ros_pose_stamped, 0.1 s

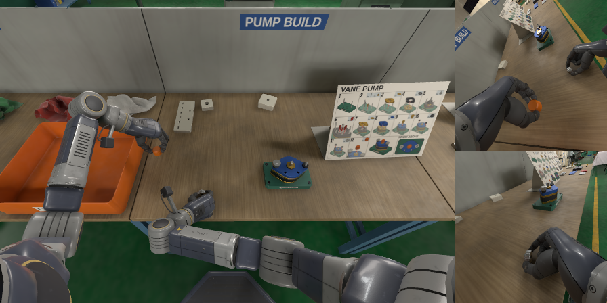R 429 97 19, 69 16 -71, 24 -97 1, 12, tips 15 28 124, 15 67 125, 6 43 71, -10 40 63, -21 39 57. L 533 245 153, 1 0 -100, -34 94 0, 21, tips 14 -27 124, 24 -63 126, 6 -62 125, -10 -43 56, -22 -42 51. Base. Head 0 53. Camera 108 2 706, 60 0 -80, 0 -100 0
right_pose: {position: {x: 0.4289, y: 0.0975, z: 0.0186}, orientation: {x: -0.917, y: -0.112, z: -0.381, w: 0.043}}
right_gripper: {position: 0.0125}
right_thumb: {thumb_x: 0.0153, thumb_y: 0.0279, thumb_z: 0.1238}
right_index: {index_x: 0.0152, index_y: 0.0673, index_z: 0.1250}
right_middle: {middle_x: 0.0063, middle_y: 0.0433, middle_z: 0.0709}
right_ring: {ring_x: -0.0097, ring_y: 0.0401, ring_z: 0.0627}
right_little: {little_x: -0.0208, little_y: 0.0395, little_z: 0.0568}
left_pose: {position: {x: 0.5329, y: 0.2452, z: 0.1529}, orientation: {x: -0.174, y: 0.985, z: 0.000, w: 0.003}}
left_gripper: {position: 0.0205}
left_thumb: {thumb_x: 0.0145, thumb_y: -0.0272, thumb_z: 0.1243}
left_index: {index_x: 0.0236, index_y: -0.0631, index_z: 0.1256}
left_middle: {middle_x: 0.0057, middle_y: -0.0624, middle_z: 0.1248}
left_ring: {ring_x: -0.0102, ring_y: -0.0429, ring_z: 0.0561}
left_little: {little_x: -0.0220, little_y: -0.0417, little_z: 0.0505}
base: {forward: 0.0000, left: 0.0000, turn_left: 0.000}
head: {pan: -0.001, tilt: 0.926}

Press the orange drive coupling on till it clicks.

right_pose: {position: {x: 0.4288, y: 0.0965, z: 0.0250}, orientation: {x: -0.917, y: -0.111, z: -0.381, w: 0.047}}
right_gripper: {position: 0.0000}
right_thumb: {thumb_x: 0.0163, thumb_y: 0.0375, thumb_z: 0.1214}
right_index: {index_x: 0.0163, index_y: 0.0584, index_z: 0.1230}
right_middle: {middle_x: 0.0062, middle_y: 0.0433, middle_z: 0.0688}
right_ring: {ring_x: -0.0098, ring_y: 0.0401, ring_z: 0.0604}
right_little: {little_x: -0.0209, little_y: 0.0395, little_z: 0.0548}
left_pose: {position: {x: 0.5328, y: 0.2452, z: 0.1530}, orientation: {x: -0.174, y: 0.985, z: 0.000, w: 0.004}}
left_gripper: {position: 0.0060}
left_thumb: {thumb_x: 0.0161, thumb_y: -0.0432, thumb_z: 0.1203}
left_index: {index_x: 0.0220, index_y: -0.0529, index_z: 0.1225}
left_middle: {middle_x: 0.0055, middle_y: -0.0566, middle_z: 0.1228}
left_ring: {ring_x: -0.0104, ring_y: -0.0431, ring_z: 0.0561}
left_little: {little_x: -0.0216, little_y: -0.0417, little_z: 0.0504}
base: {forward: -0.0002, left: 0.0001, turn_left: 0.000}
